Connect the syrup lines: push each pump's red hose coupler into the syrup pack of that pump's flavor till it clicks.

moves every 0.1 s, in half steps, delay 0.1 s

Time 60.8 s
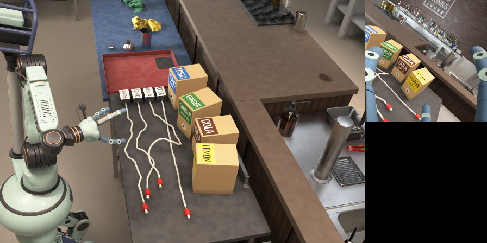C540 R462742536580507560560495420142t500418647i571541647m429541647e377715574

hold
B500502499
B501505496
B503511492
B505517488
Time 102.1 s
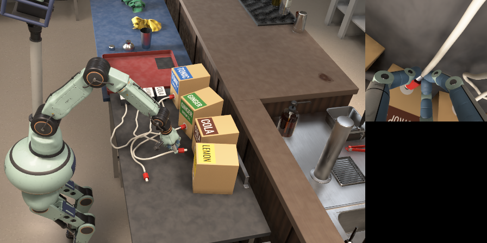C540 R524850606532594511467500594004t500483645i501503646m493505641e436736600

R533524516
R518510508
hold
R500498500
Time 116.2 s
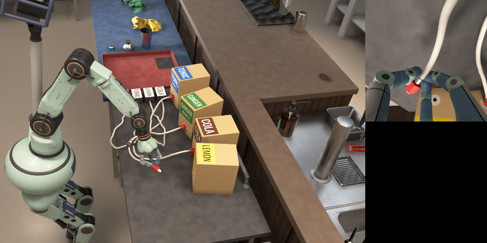C540 R498842572527595483561497579004t500483645i501503645m492505642e419723595

R537504490499462501500
R539506492499462501500t500527483i470480469m524486480
R539510492499462501500t500530480i467479464m528484476
R539514492499462501500t500533477i465477458m531482471
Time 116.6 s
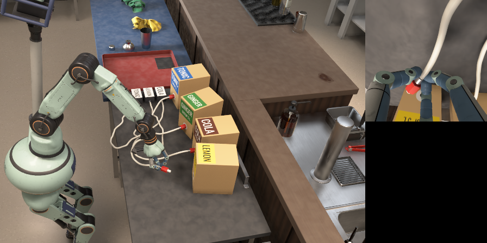C540 R506843571529595490537499593003t500484645i501503645m492505642e425727592

R536524492500460503500t500534475i464477455m532481469
R536530495499462501500
R541534495499468501500t500534475
R548532497499474501500
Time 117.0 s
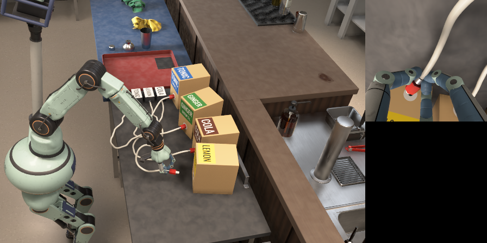C540 R514847569530595497512500599003t500484645i501503645m492505641e431732590

R547526498500484500500
R538518500
R521508500
R506502500
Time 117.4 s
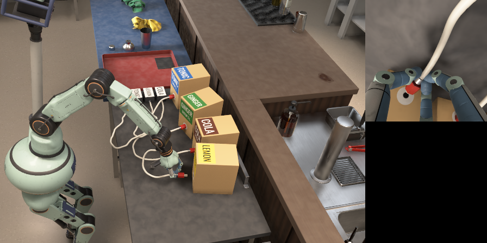C540 R523853569529596500500500600003t500484645i501503645m492505641e439740587

hold
hold
hold
R509496498500496503500
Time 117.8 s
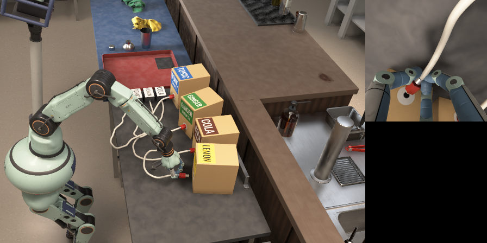C540 R524854569529596500500500600003t500484645i501503645m492505641e439740587

R516494497500492503500
R517498498500492503500
R516500499500494503500
R517502501
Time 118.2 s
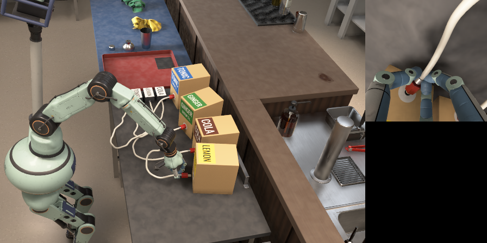C540 R528853569527596501495500600003t500484645i501503645m492505641e442743586

R518504502
R520502504
R518500502
R513498499
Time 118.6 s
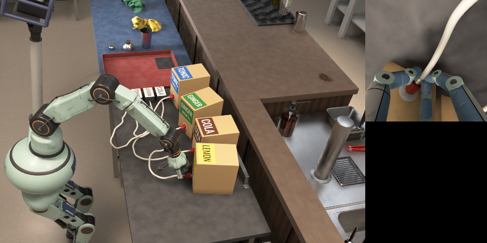C540 R531854569527596501494500600003t500484645i501503645m492505641e444745586

hold
hold
hold
hold
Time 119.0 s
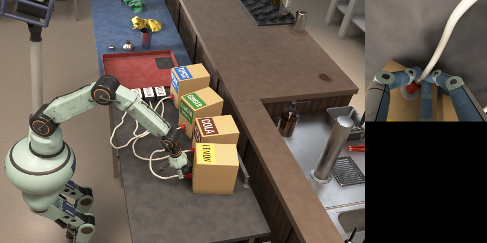C540 R532854569527596501494500600003t500484645i501503645m492505641e444746586

R540500502
R566500502
R547498501
R518498499
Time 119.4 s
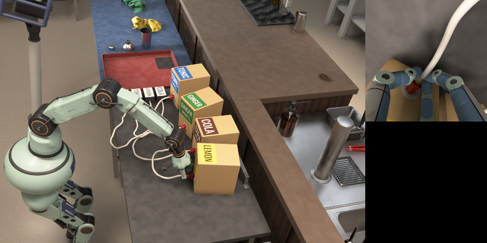C540 R537854569526597501495500600003t500484645i501503645m493505641e448751586

R506498500500500497500
R500498500
hold
hold
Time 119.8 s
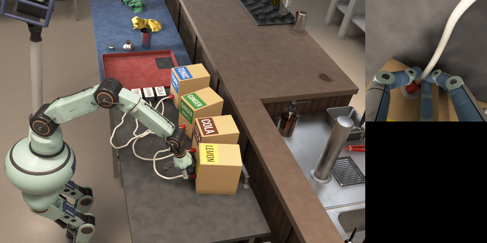C540 R537854569527596501495500600003t500484645i501503645m493505641e447750586

R503500500t500530479i468479462m527483474
R504500502t500509493i490492487m507495493
Rt500482501i524512501m480511504
Rt500473502i537519503m470517506
Rt500471502i541520502m470515506
R497498500t500486501i523512501m479510503
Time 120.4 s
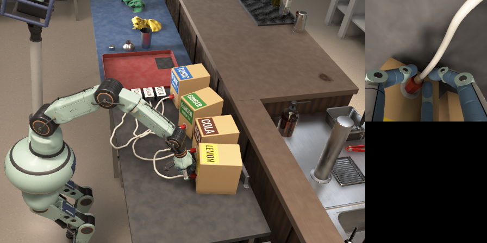C540 R538854569527596501495500600035t500469646i518511645m480514644e447750586

R494480500t500497500i507504500m488505500
R489458499m489504500
R472436496m490503500
R455424492
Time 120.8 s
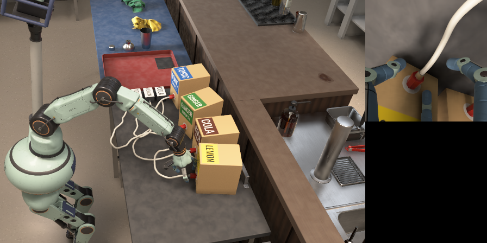C540 R535848569527596501494500600074t500456647i539522647m461523647e443744587

R440416487m501500500
R431416484m504498500
R433428485
R440444487m503499500
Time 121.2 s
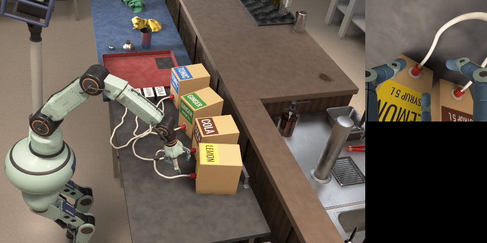C540 R524832567528596501495500600075t500456647i539522647m459523647e432733588

R454458488
R468470491
R485486495
hold
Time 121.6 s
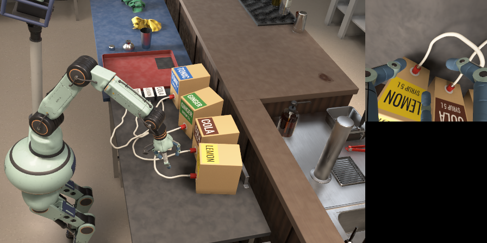C540 R513821564527596501495500600073t500456647i539522647m462522647e421725589

hold
hold
hold
hold
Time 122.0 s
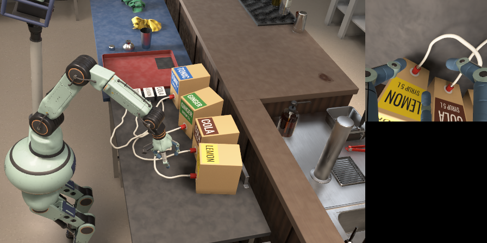C540 R513821564527596501495500600073t500456647i539522647m462522647e421725589

hold
hold
hold
hold
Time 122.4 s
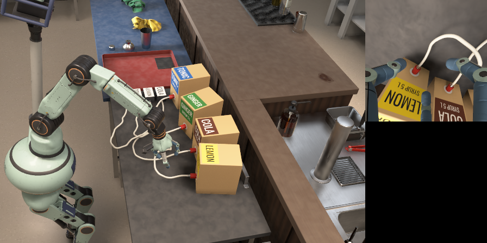C540 R513821564527596501495500600073t500456647i539522647m462522647e421725589

hold
hold
hold
hold
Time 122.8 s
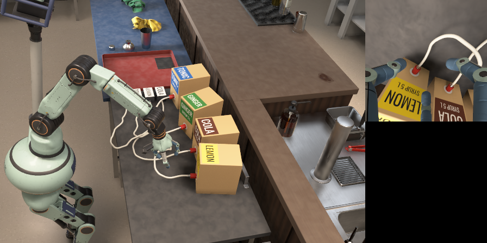C540 R513821564527596501495500600073t500456647i539522647m462522647e421725589

done
